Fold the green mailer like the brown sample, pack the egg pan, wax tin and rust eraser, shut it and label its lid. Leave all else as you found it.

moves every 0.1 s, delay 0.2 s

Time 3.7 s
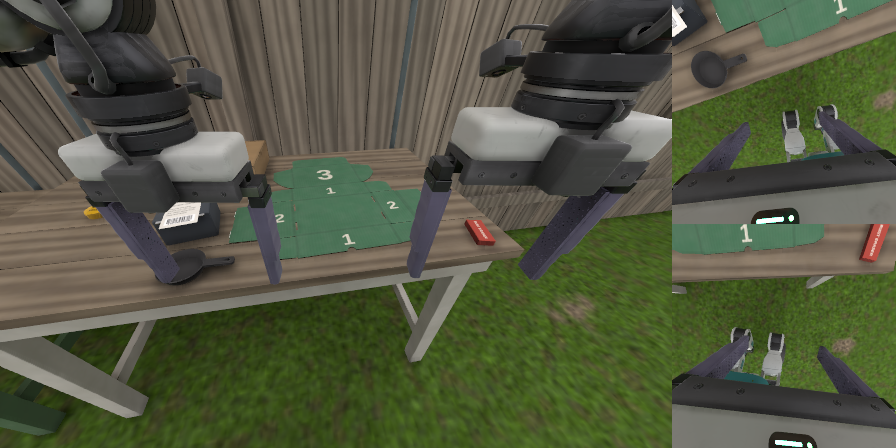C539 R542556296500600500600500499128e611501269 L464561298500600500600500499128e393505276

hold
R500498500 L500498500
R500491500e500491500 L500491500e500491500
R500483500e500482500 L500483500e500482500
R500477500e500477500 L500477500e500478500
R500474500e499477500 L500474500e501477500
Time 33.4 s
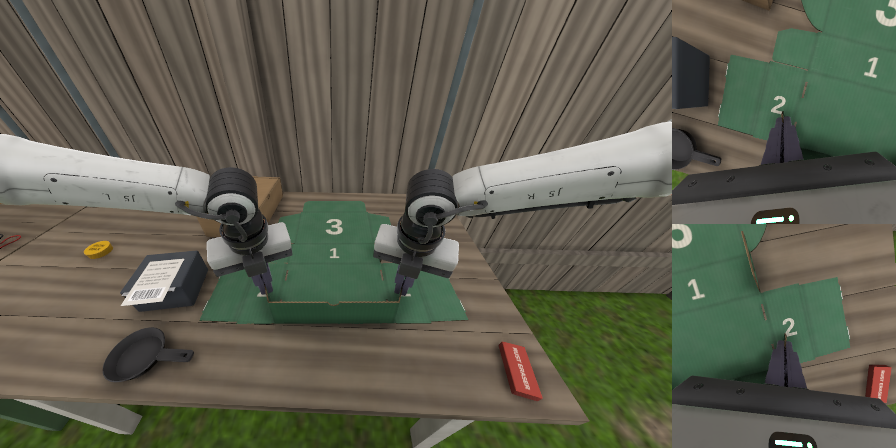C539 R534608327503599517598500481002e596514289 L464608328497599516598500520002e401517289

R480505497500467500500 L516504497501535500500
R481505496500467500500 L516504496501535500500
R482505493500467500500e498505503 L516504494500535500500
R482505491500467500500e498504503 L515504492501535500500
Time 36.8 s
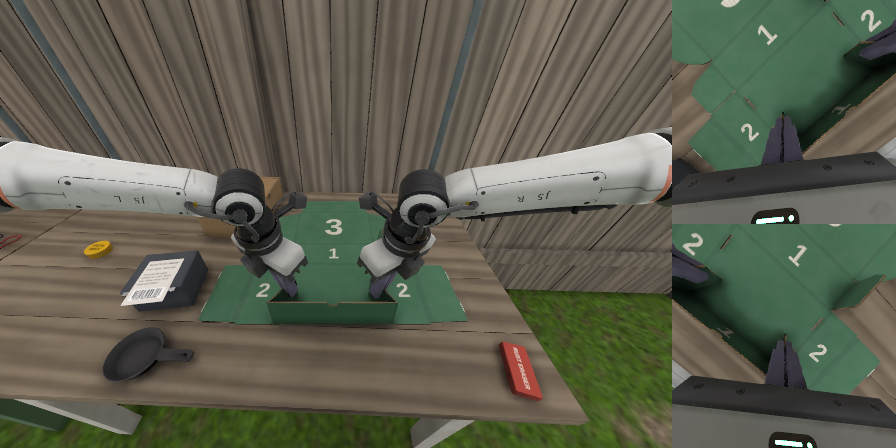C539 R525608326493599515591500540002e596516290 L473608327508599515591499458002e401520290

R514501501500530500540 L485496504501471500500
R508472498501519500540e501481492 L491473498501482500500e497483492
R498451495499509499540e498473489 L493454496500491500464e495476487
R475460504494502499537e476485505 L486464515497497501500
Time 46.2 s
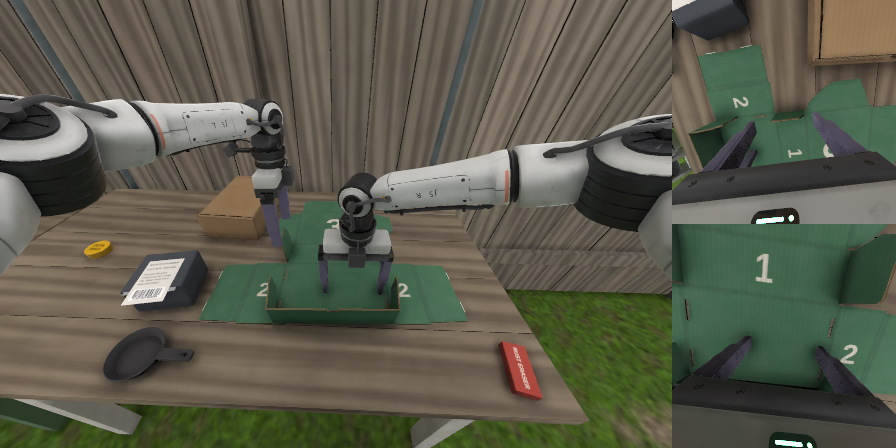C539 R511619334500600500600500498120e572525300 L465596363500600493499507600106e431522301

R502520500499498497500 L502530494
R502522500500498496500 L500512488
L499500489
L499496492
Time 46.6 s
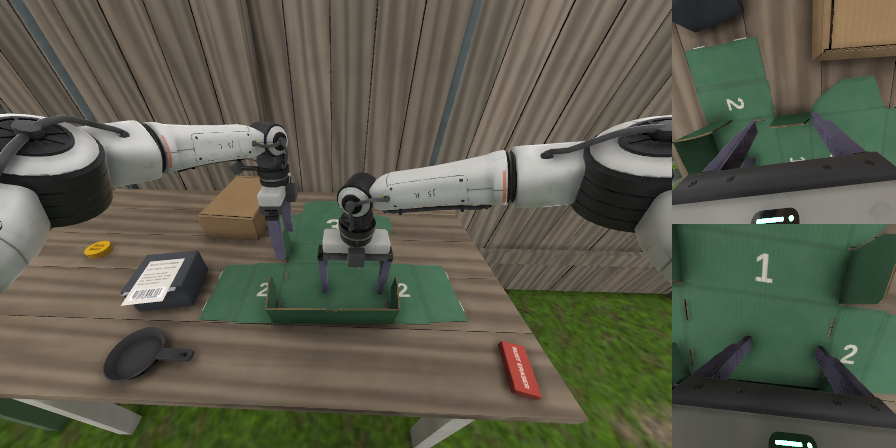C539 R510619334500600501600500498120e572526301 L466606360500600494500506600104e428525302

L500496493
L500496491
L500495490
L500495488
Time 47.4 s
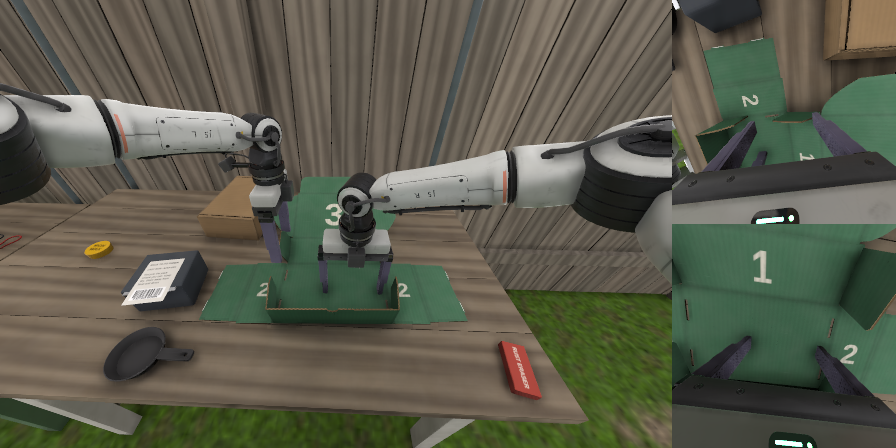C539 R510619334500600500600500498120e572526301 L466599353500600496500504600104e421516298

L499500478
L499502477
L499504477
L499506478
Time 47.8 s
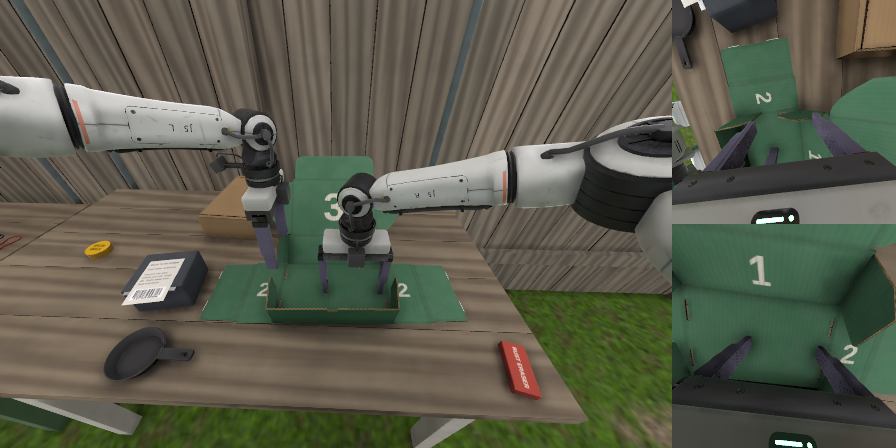C539 R510619334500600500600500498120e572526301 L466596344500600496500504600104e416512295

L499509478
L499511480
L499512488500500501500
L499512498504500500492
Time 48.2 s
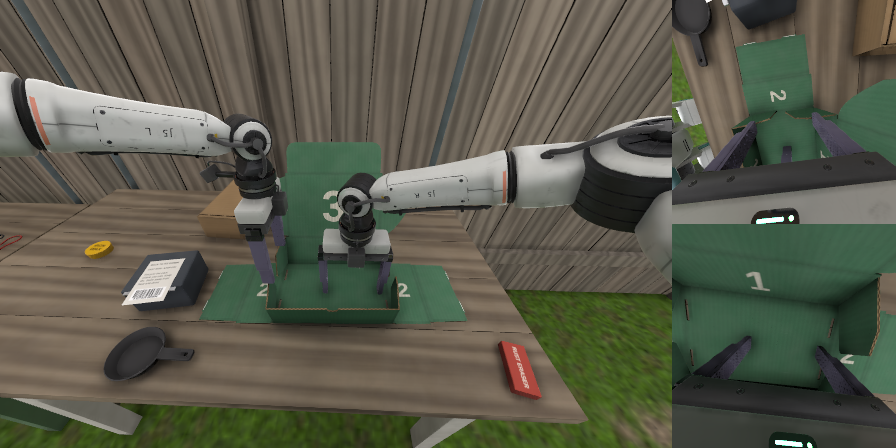C539 R510619334500600500600500498120e572526301 L466597335500600496500504600103e411510292

L499512502
L498513502499500500484
L498514501
L499513501497500500494
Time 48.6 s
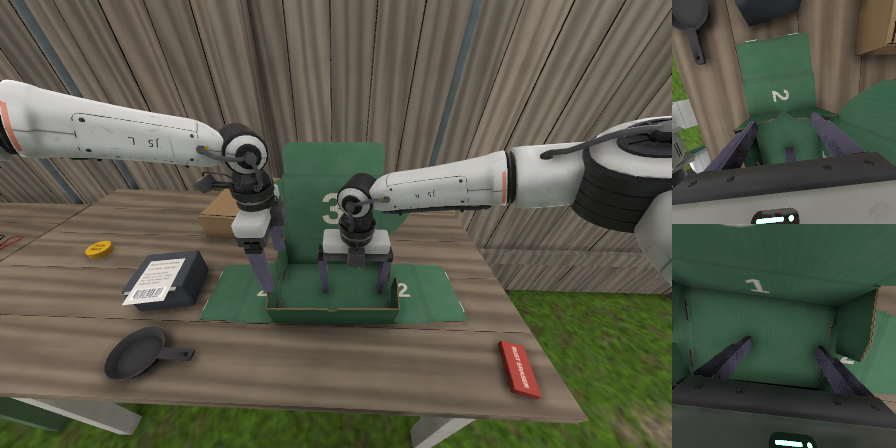C539 R510619334500600500600500498120e572526301 L466600335500600502500498600085e409509291

L499514501
L499513502
R502522500 L499514502
L499515502
L502515502
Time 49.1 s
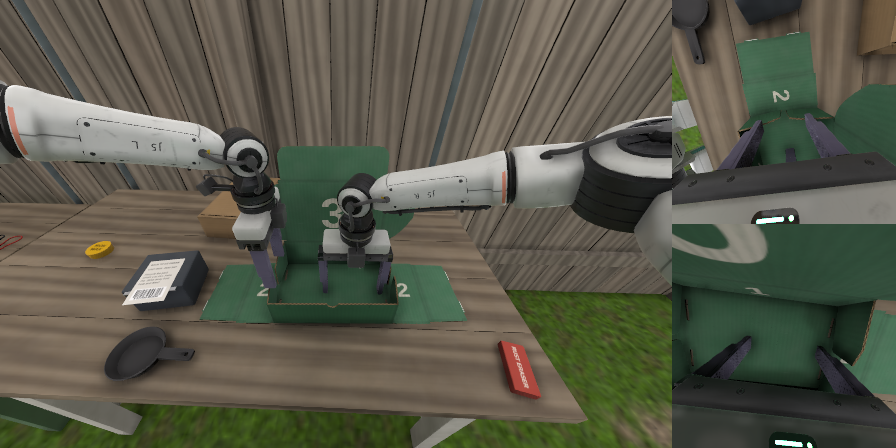C538 R510619335500600501600500498120e572526301 L466600335500600502500498600078e409510291

L505515502e509502505
L508516501e510503506
L508516501
L507516501
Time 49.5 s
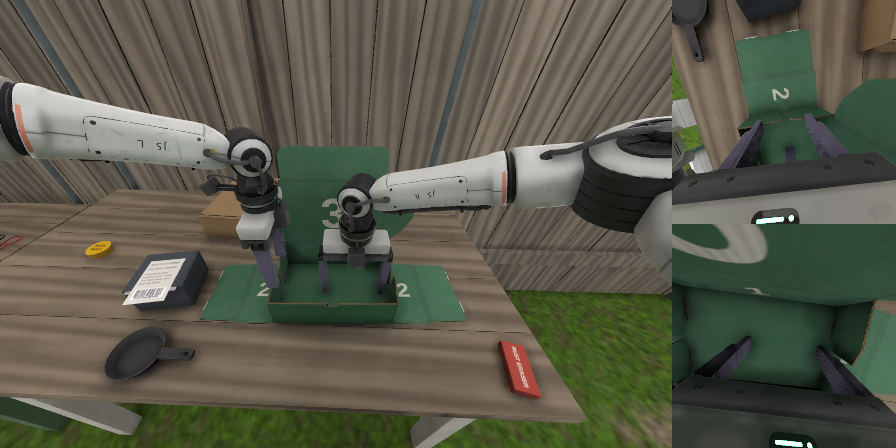C538 R510619335500600501600500498120e572526301 L469600335500600502500498600077e411509292

L505515502
L502515502
hold
hold
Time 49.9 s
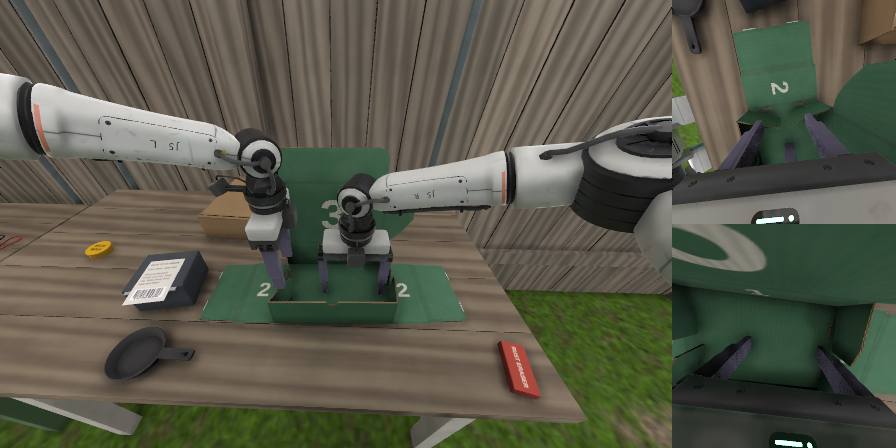C538 R510619335500600501600500498120e572526301 L471601335500600502500498600078e413509293

hold
R506495500499498498460
R510469500499498499460
R514445500500498500460 L497513501498500501500
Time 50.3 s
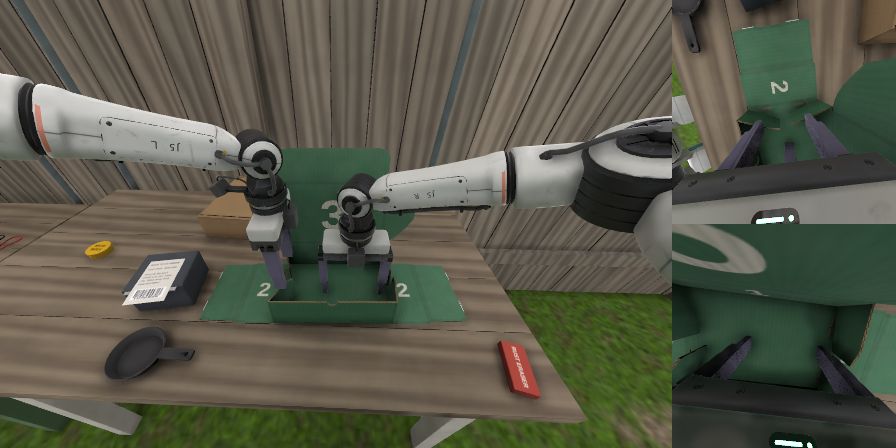C539 R512616333500600500600500499120e573525300 L472600334501600502500498600077e414509292

R521441498500499500500
R535454501500500500460e532475482
R548469503499500499460e536483481
R558485506499500498460e539494481
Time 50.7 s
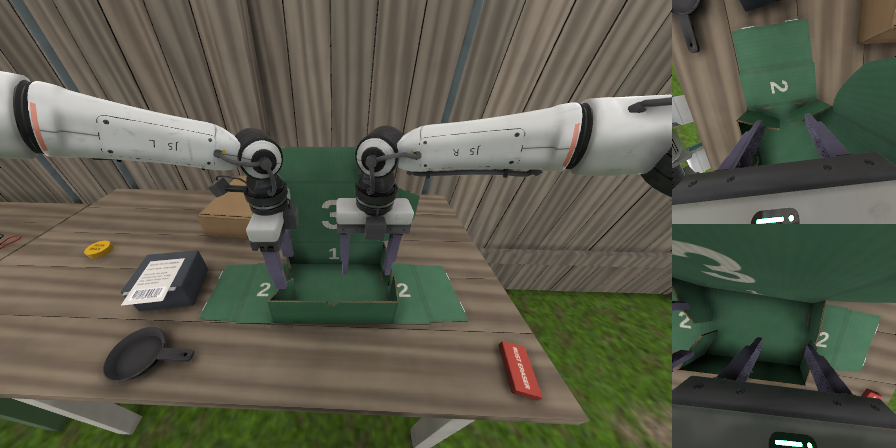C539 R521595333500600501600500500080e584514294 L472600334501600502500498600078e414509292

R562497509499500498460e538502482
R564504509499500498500e537506481
R563508509499500498460e533507481
R558520507500500498460
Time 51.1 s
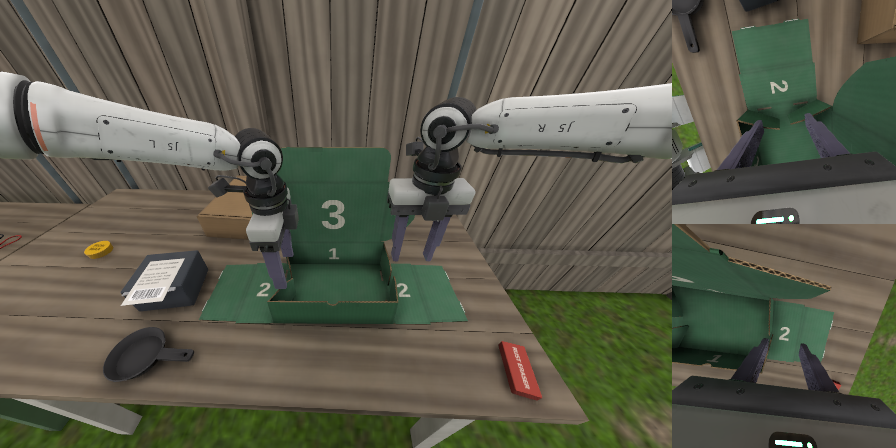C539 R551591336502600500600498500040e601513285 L472601334500600502500498600078e413509292

R552534505
R546545503
R538547502
R523531501
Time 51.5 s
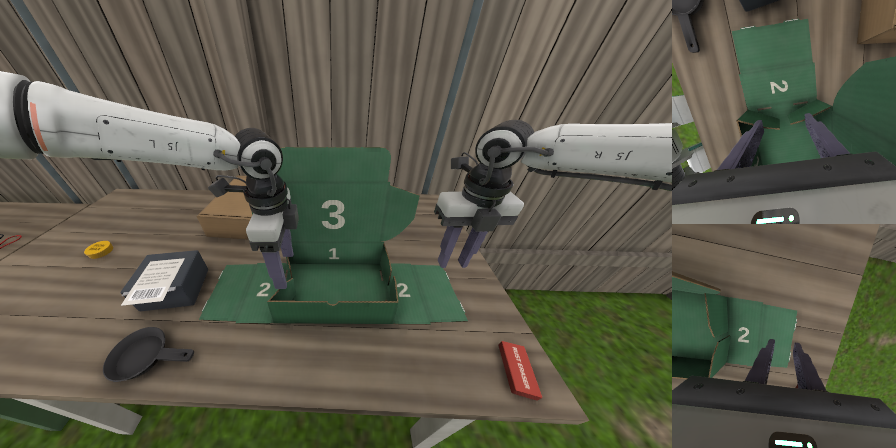C539 R571603337503600500600497500013e613521279 L472600334500600502500498600078e413509292

hold
hold
hold
hold
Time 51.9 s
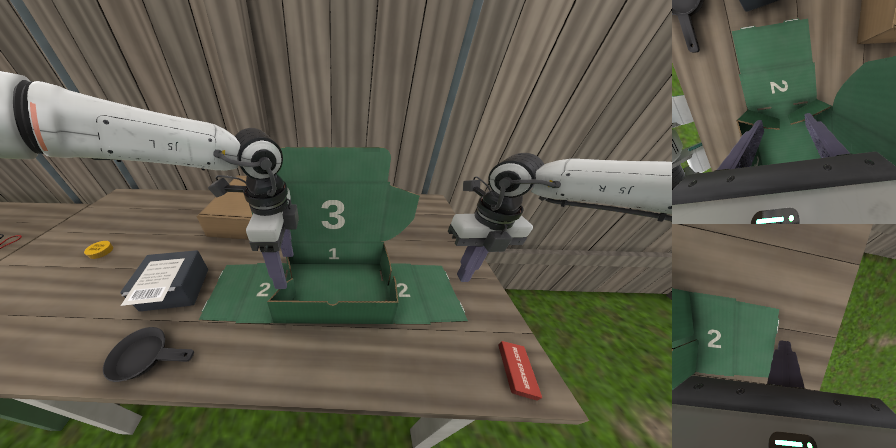C539 R577611337503600501600497500000e616524278 L472600334501600502500498600078e414509292

hold
hold
R499502502
R499503503
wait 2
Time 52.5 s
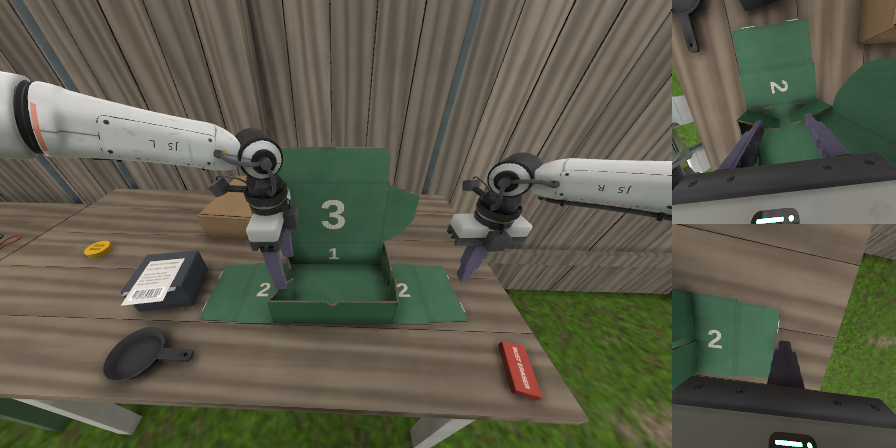C539 R577611338503600501600497500000e615525278 L472600334501600502500498600078e413509292

hold
R500511503 L497513499
R501520503 L497513498
R501522502
R499517501e496503505
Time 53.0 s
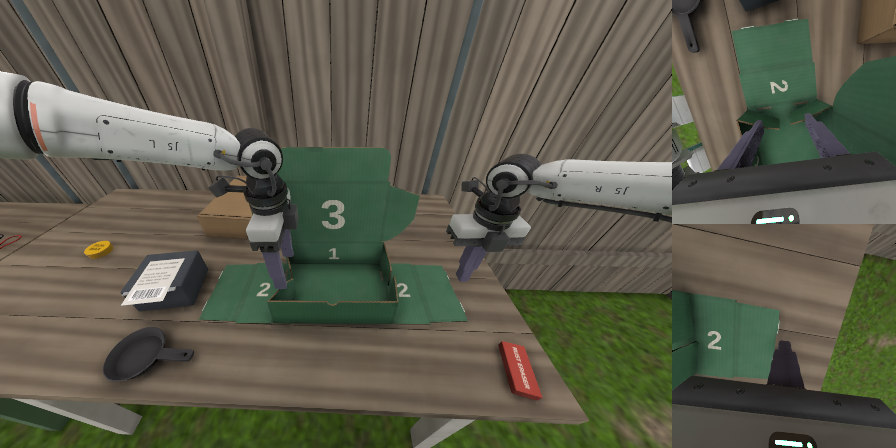C539 R577614338503600500600497500000e615526279 L472601334501600502500498600077e413509292

R495510501
R492503501
R489503501
R489503501
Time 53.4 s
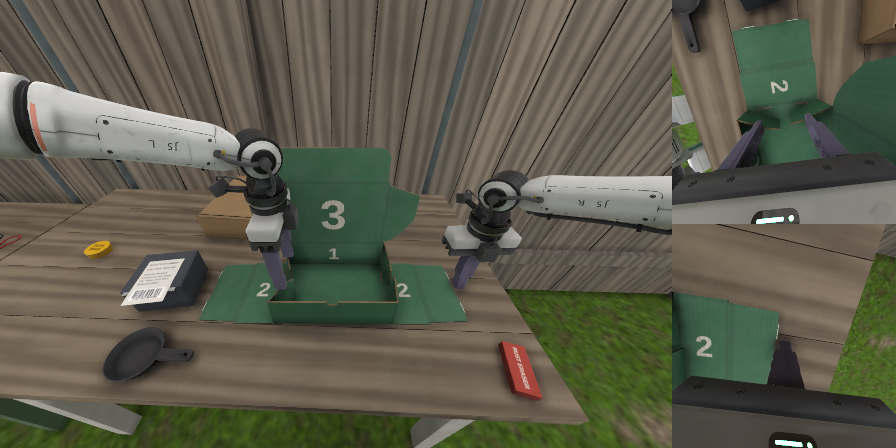C539 R576619338504600501600496500000e614527280 L471601334500600502500498600078e413509292

R491502501
R492501501
R492498501499499502500
R492495501500499504500
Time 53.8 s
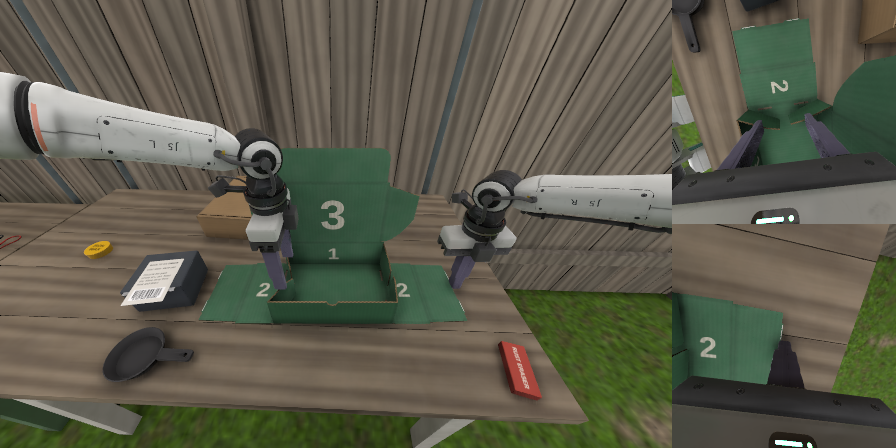C539 R574619338505600500600495500000e612527281 L471601334500600502500498600078e413509292

R492492501500500505500 L497513498
R492490501500500507500
R491489501500499509500
R491489501500500512500
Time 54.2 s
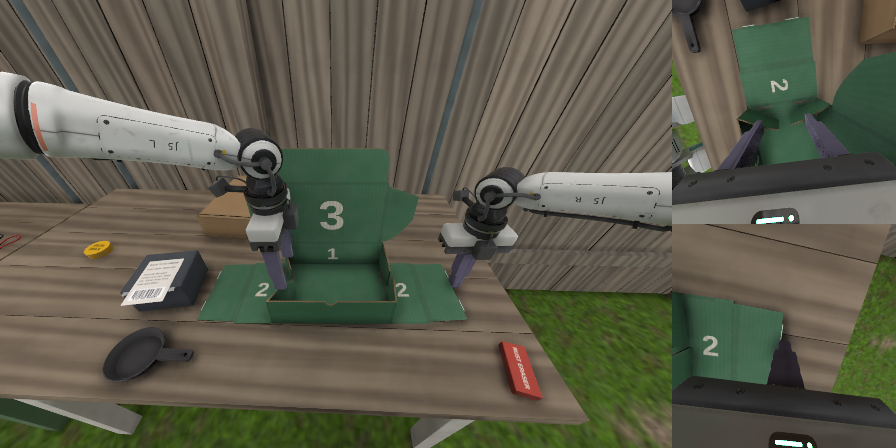C539 R574617338501600500600499500000e614526280 L471601334500600502500498600078e413509292

R490489501500500515500
R488489501500500518500
R486489501500499519500
R484490501500499520500
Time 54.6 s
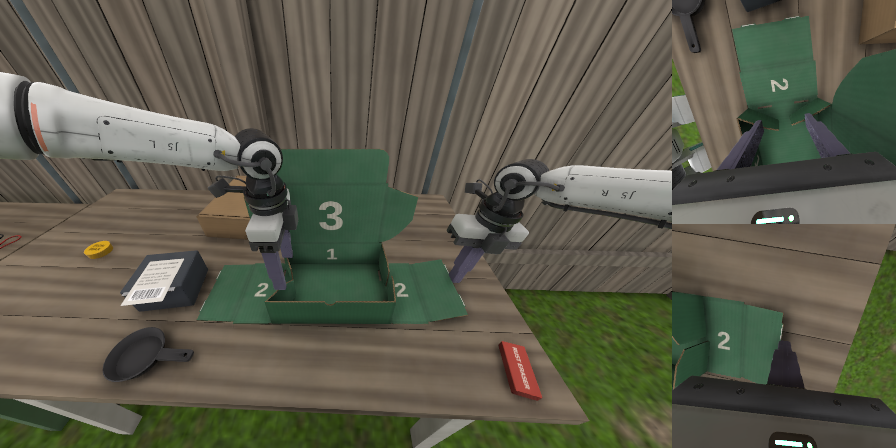C539 R572612338484599500599516500000e619529274 L471601334500600501500499600078e413509292

R482490501500500521500
R481492500499501522500
R479494500497503522500
R479496501496505521500
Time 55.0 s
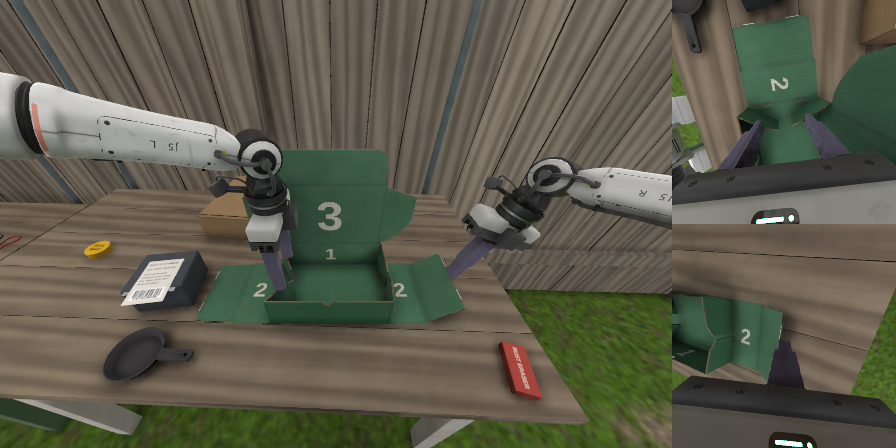C539 R566607338454589500589546500000e624534270 L471601334500600501500499600078e413509292

R483496502497505515500e502509498
R486498501498503509540e501503498
R490499500499501504540
R495501500499500501540
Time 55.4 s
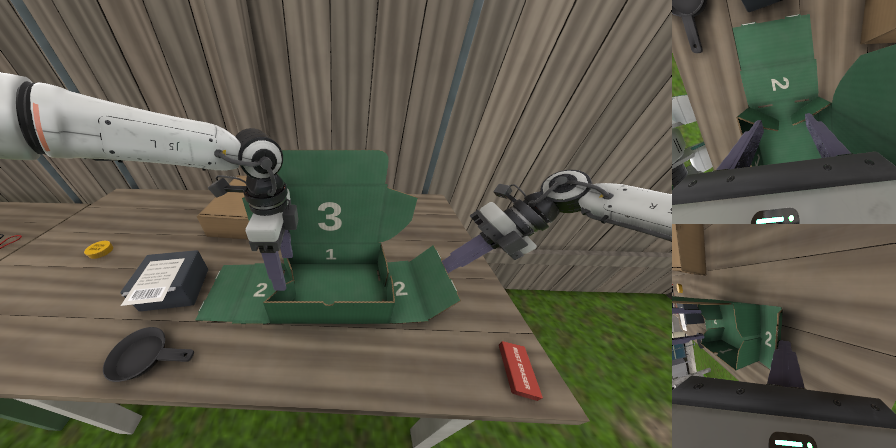C539 R560605338436577500577564492000e625538269 L471601333500600500500500600079e413509292

R498501501500500500540
R499500502500501500540
R499500502500501500525
L498512501
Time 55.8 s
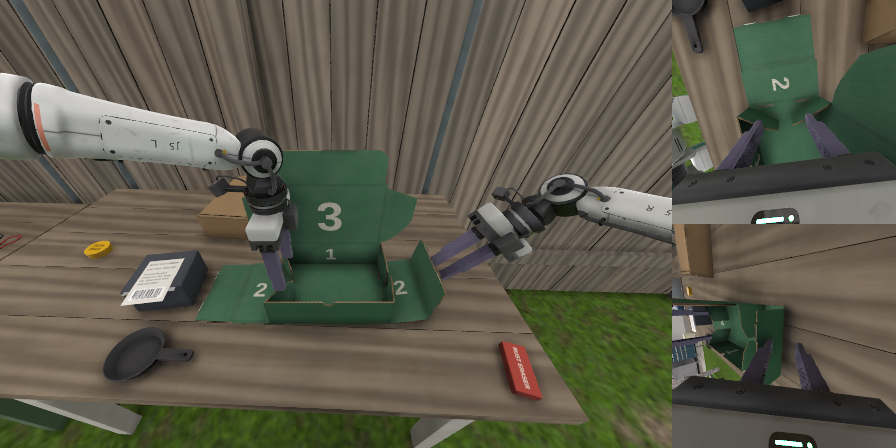C539 R559605338434575500575565492059e625539269 L471601333500600500500500600080e414509292

hold
R499500502500500500500
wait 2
R483494503498502507500
R467487504495504515500
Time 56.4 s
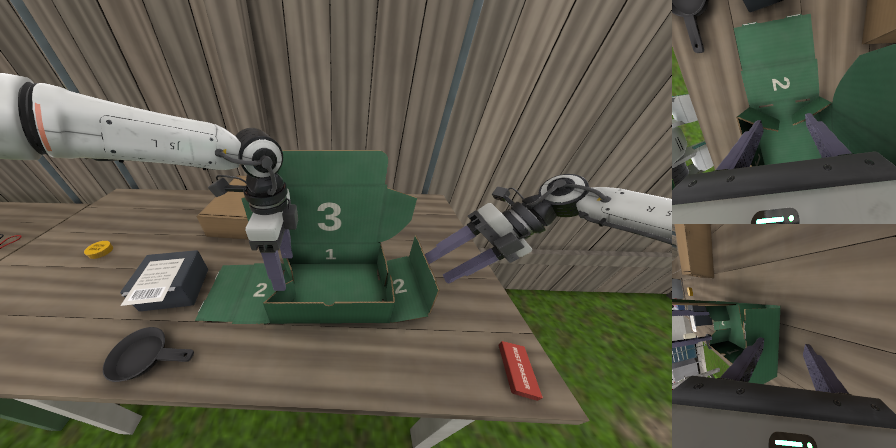C539 R558605338434575500575566491074e625539269 L471601333500600499499501600080e414509292

R463489504494505517500
R466493502495505514500
R470497501497503508500
R472500501499501502500e494499508
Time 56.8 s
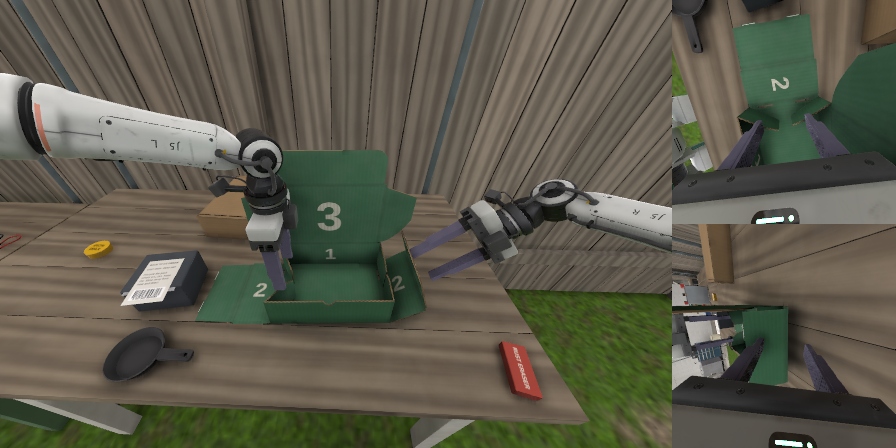C539 R546601339421561499560578483074e624543271 L471601333500600500500500600078e414509292

R474502502501500497500e493492510
R477504501502498494500
R479506501503497491500
R479506500504497487496
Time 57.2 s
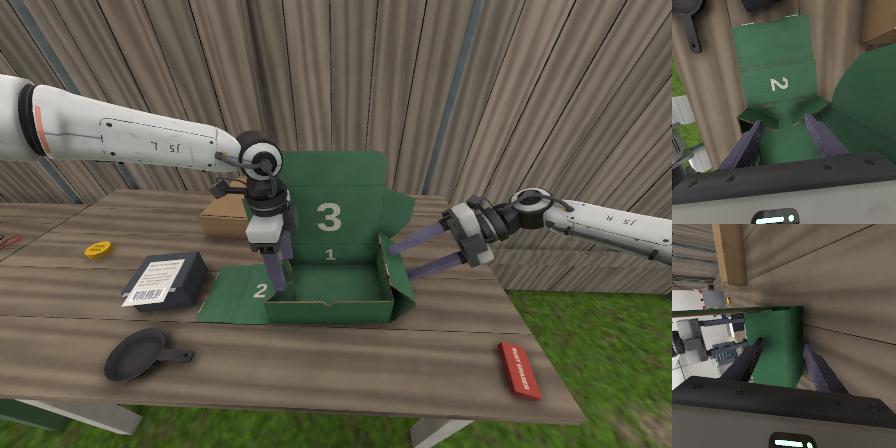C539 R533600339420560500559579483075e621541274 L471601334500600501500499600078e413509292

R480507501511495481500
R483507502519494475486
R487508505523497470500
R492507507525501466475
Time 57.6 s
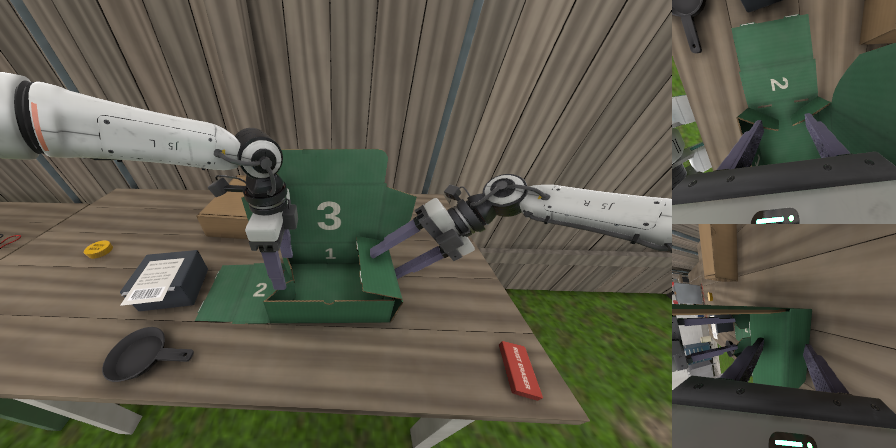C539 R525602339438578507579562500075e615531280 L471601333500600501500499600078e413509292

R497509510524504468500
R497510511523507475500
R501514510522509480490
R504520511522508485490e465510522
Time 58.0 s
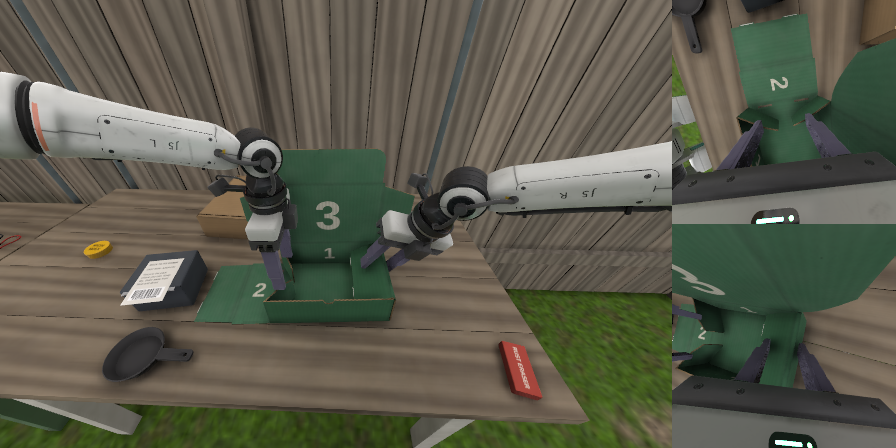C539 R523605342480589540598518509050e595508286 L471601334500600500500500600079e414509292

R504526513522506491490e484540525
R506521512518504496486e500543518
R506513508509502499467e508530508
R506504505504501500500e510514501
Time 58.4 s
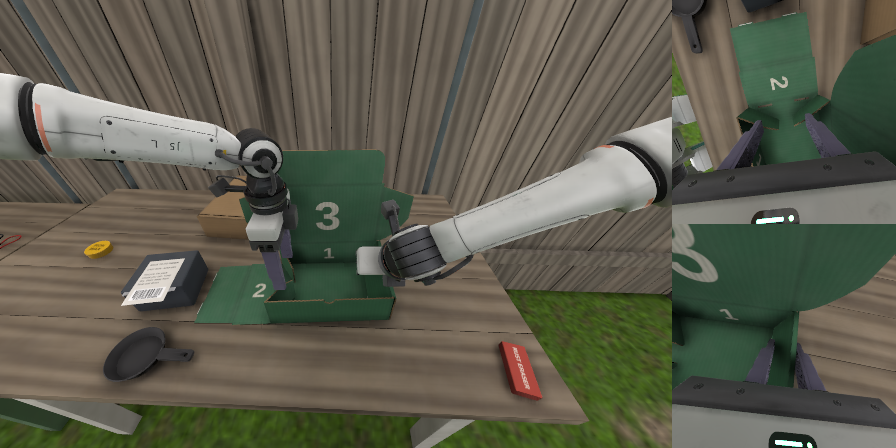C539 R526612346499576566600500502029e586517294 L471601333500600500500500600079e414509292

R502496503503501500500
R504494503
hold
hold
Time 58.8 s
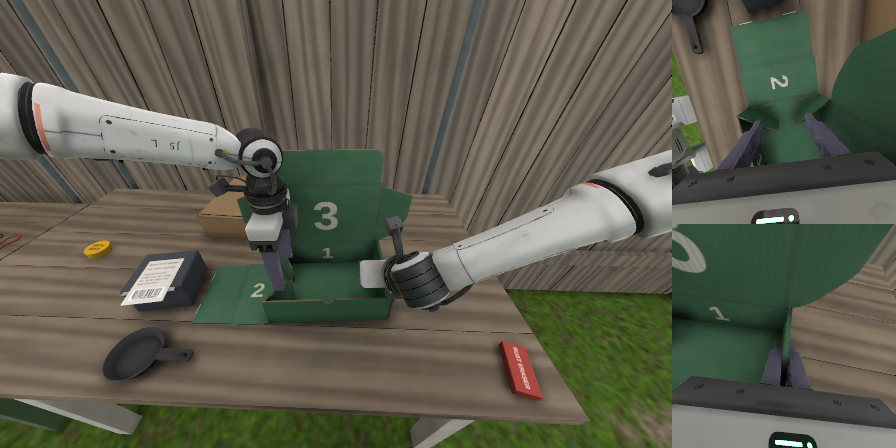C539 R527612346498572569600500503009e589519294 L471601333500600500500500600079e414509292

hold
R503504506508502501505
R503509506513502501500
R503509505513503500500
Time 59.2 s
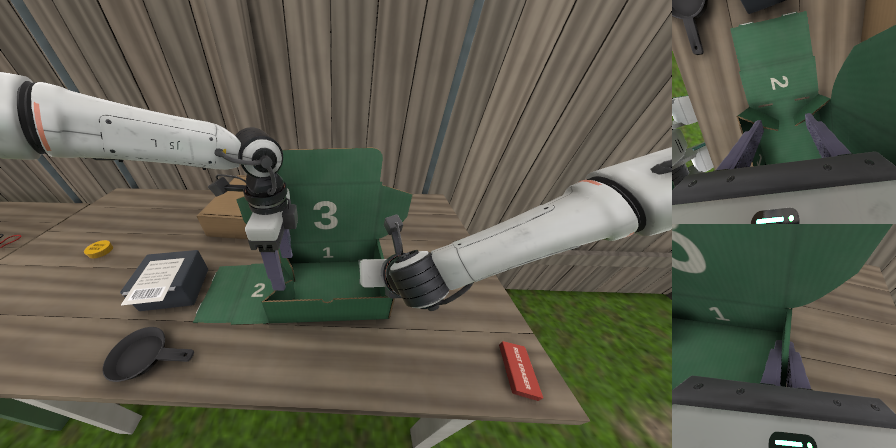C539 R527612346498572570600500503009e589520294 L471601333500600500500500600079e414509292

R504512503507503500500
R504514503505503500500
R505516502503503500500
R505517502502503500500
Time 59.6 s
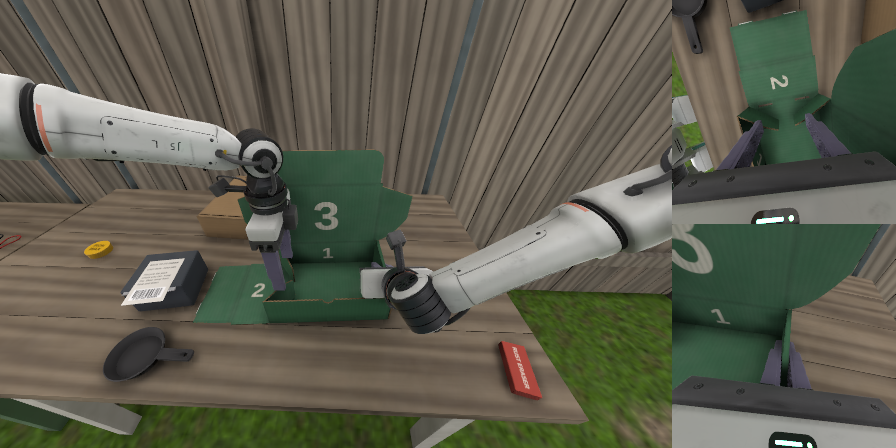C539 R527613348497560580600500503010e588526296 L471601334500600500500500600079e414509292

R505518502503503499500
R505518502503502499505
hold
hold
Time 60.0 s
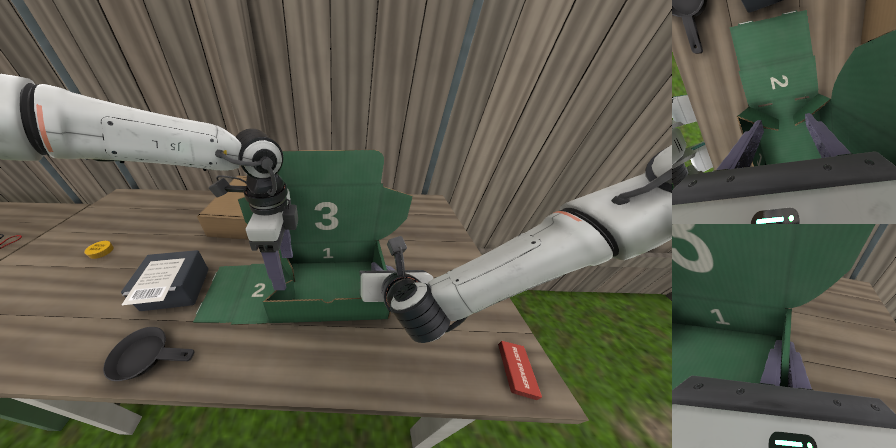C539 R527613348497559580600501503010e588526297 L471601334500600500500500600079e414509293

R504512501500502499500
R503507501497502499500
R503506501
hold
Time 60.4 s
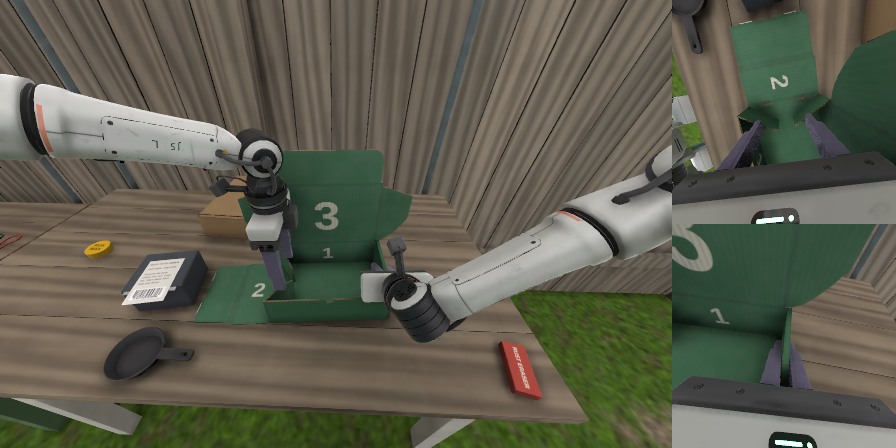C539 R527613347497560580600501503010e588525296 L471601333500600500500500600079e414509292

R503507502500503499500
R504509502502503499500
R504512502503503499500
R505514502504503499500
R505516502505503499500
R506518502
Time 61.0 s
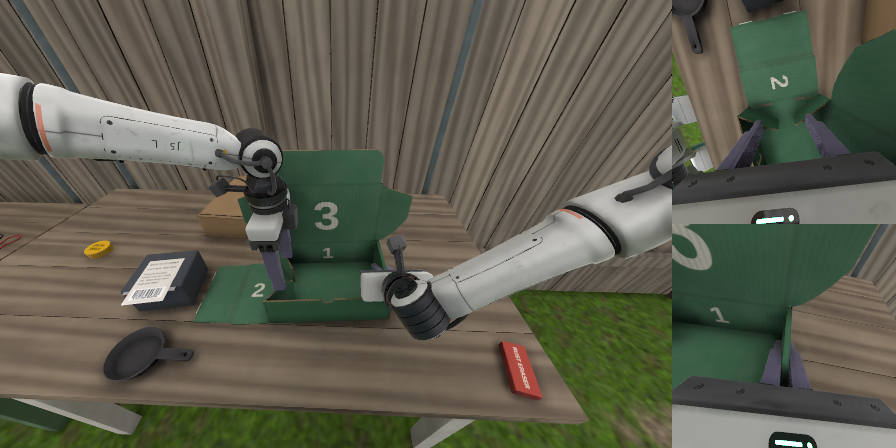C539 R527614348497561579600501503010e588526296 L471601334500600500500500600079e414509292

R506519502505503499500
hold
hold
R506521502
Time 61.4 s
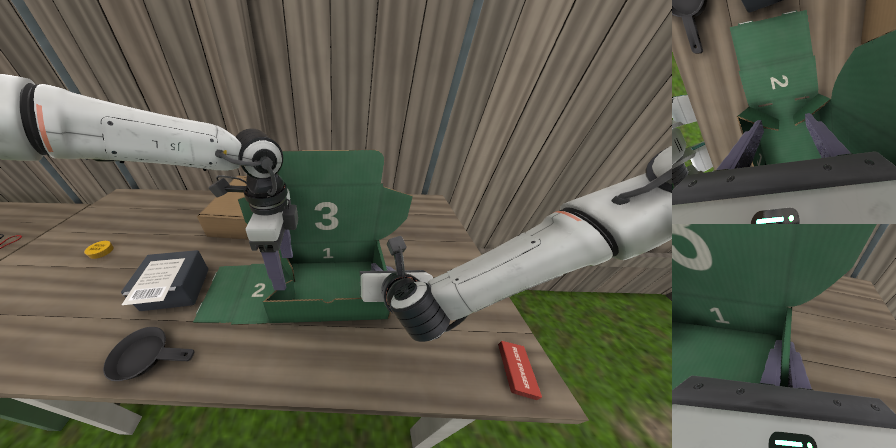C539 R527614348497560580600501503010e588526297 L471601334500600500500500600079e414509293

R506523502
hold
hold
hold
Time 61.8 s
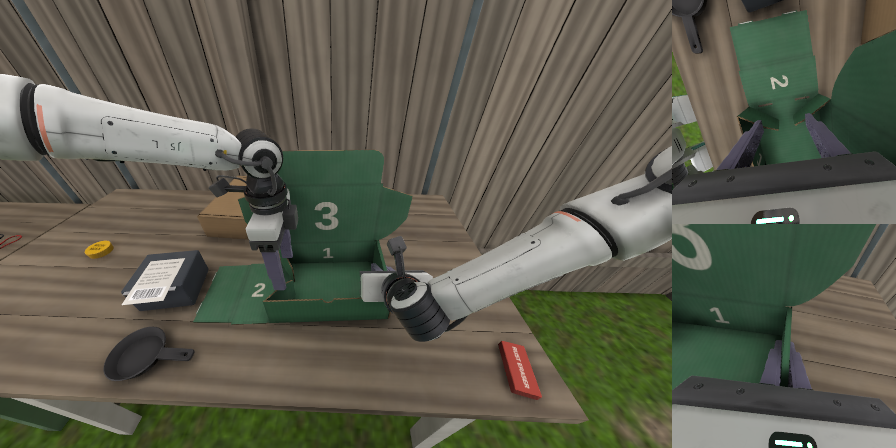C539 R527614348497560580600501503010e588526297 L471601334500600500500500600079e414509293

R505517503503502499500
R502512503501501499500 L499511500500501500506
R500506503500500499500 L499510500
R498501504499499499500 L499509500
R498500504 L499508500
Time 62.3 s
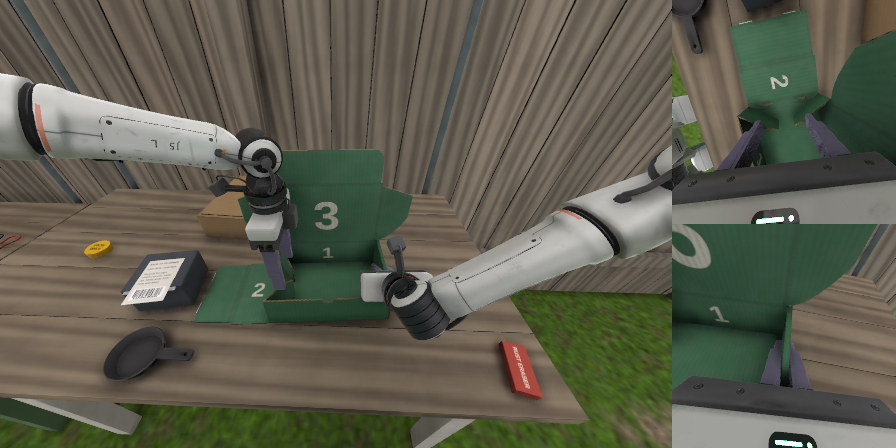C539 R527614347497562578600500504010e588525296 L471600333500600500500500600079e413509292

hold
hold
hold
L497508499500500501500
hold
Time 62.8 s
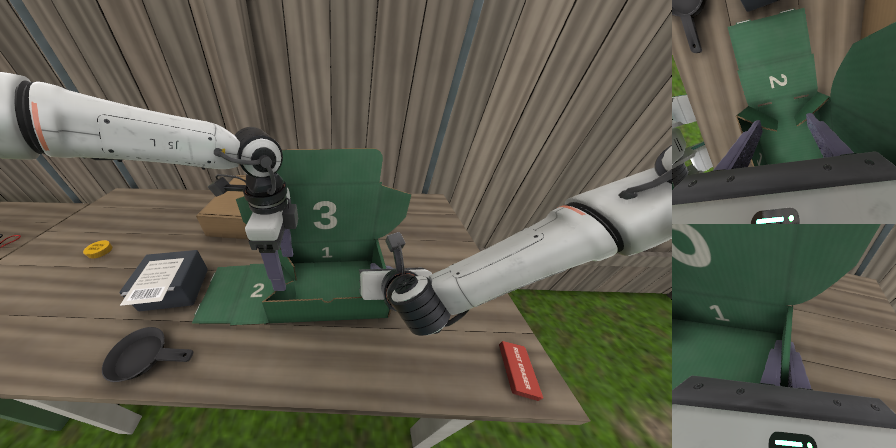C539 R527614347496563578600500505009e588525295 L471601333500600500500500600084e413509291

hold
R500500501
hold
R500500501501501500510 L498507499
R500500501501501500505 L498505499
hold
L498504499
hold
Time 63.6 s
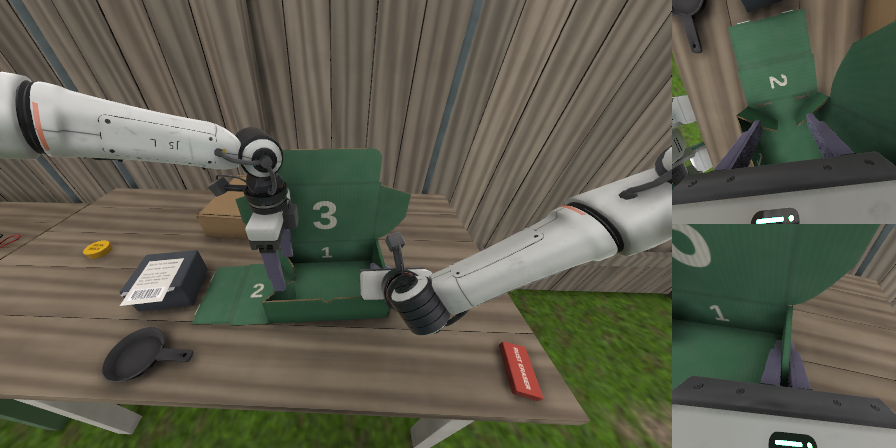C539 R527614348496563578600500505019e588525295 L471600333500600500500500600084e414509291

hold
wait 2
L499503499
L499502499
hold
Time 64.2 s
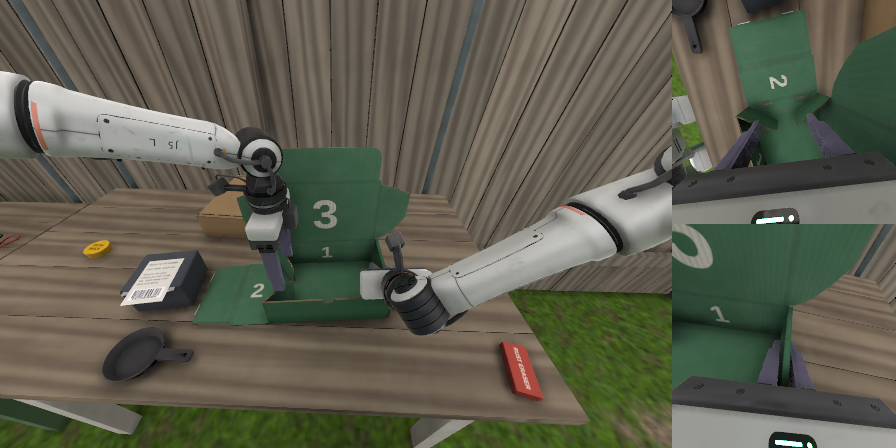C539 R527614348496562578600500505014e588525295 L471600333500600500500500600085e414509291

R500502501500500500486
R499502501
R499501502500499499500
hold
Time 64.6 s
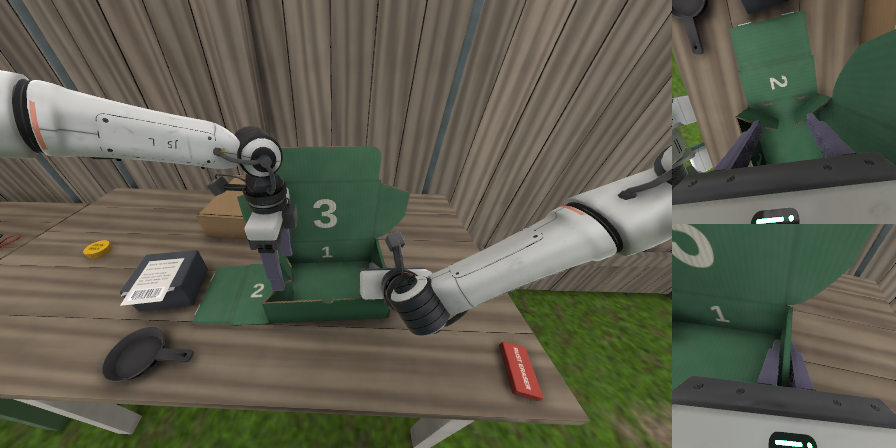C539 R527614348496563578600501505014e588525295 L471600333500600500500500600085e414509291

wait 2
R500503501502500500505
R500505501503500500500
R501508501504500501500
R501510502505500501500
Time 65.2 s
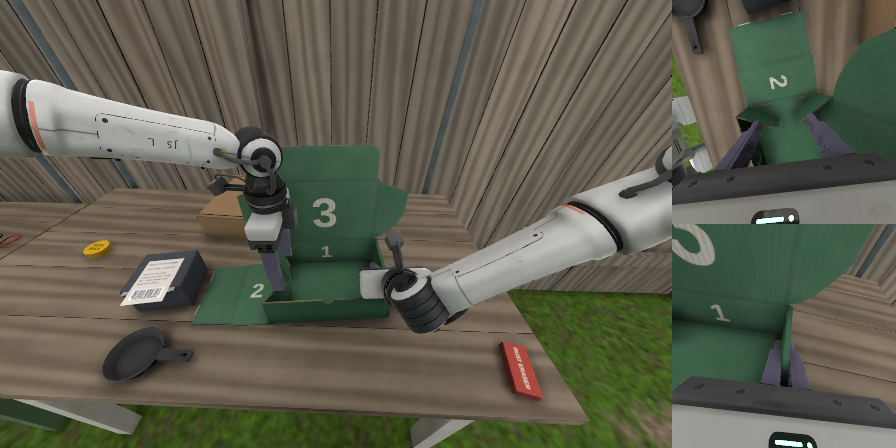C539 R527614348496562578600500506009e588525296 L471600333500600501500499600085e414509291

R502513502505500500500
R502515501505500500500 L500503500
R502515501505500500500
hold
